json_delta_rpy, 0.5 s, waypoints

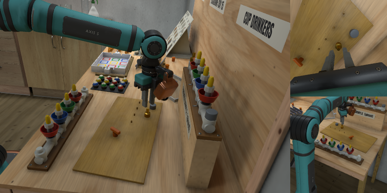R 722 102 71, 0 0 -100, 72 70 0, 25. Camera 729 -625 496, -3 88 -48, 100 6 6

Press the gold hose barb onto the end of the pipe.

{"arm": {"position": {"x": -0.6, "y": -0.6, "z": -27.1}, "rotation": {"roll": 0.1, "pitch": -0.1, "yaw": 0.1}}}
